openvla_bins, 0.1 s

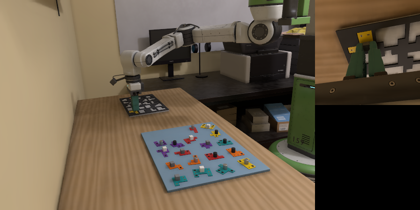R -102 12 1176, 6 95 31, -29 -28 92, 11. Base. Camera 404, -6 -95 -32

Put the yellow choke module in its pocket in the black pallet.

128 128 128 128 128 128 57 128 128 128
